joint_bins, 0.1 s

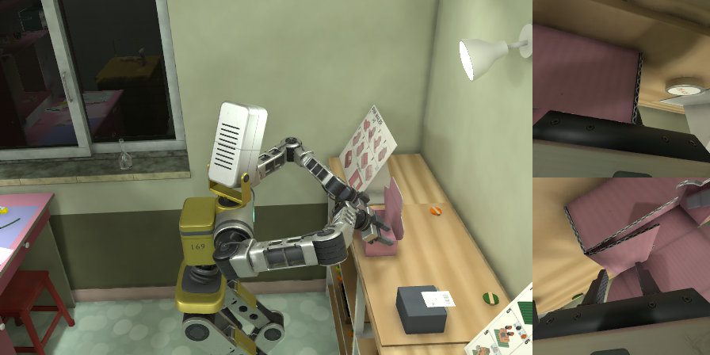R joints 110 19 -110 100 -126 57 -72, 566 6 87, 75 21 -63, 1 95 32, 49. L joints 96 48 -100 112 -135 65 -104, 562 186 41, 74 0 -67, 0 100 0, 9. Torso joints 316. Base. Camera 169 -1349 1121, -1 87 -50, 100 -2 -4

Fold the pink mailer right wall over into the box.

129 120 125 121 134 134 119 112 128 128 128 128 128 128 128 0 128 128 128 128
